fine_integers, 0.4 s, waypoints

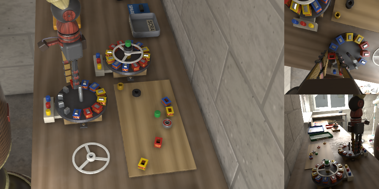R 422 39 76, 0 0 -100, 17 -99 0, 27. Camera 356 -916 984, 21 66 -72, 96 -26 4
42170,3868,7622,-31272,-2681,34,2746

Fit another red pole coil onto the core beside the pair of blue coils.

42163,3874,6738,-31292,-2544,61,4254
